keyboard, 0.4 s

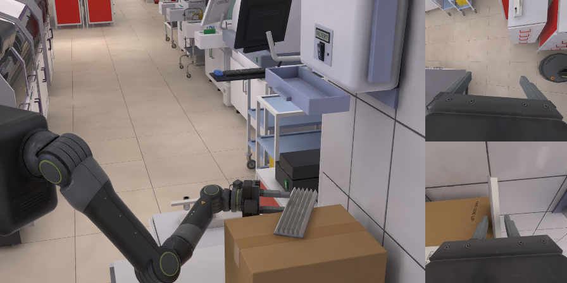R 189 732 1407, 99 0 -15, 0 -100 0, 36. L -855 340 1906, 29 88 37, 18 33 -93, 110. Camera 1042, -1 36 93, 100 2 0

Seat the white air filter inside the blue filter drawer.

R> d5 s1 x36
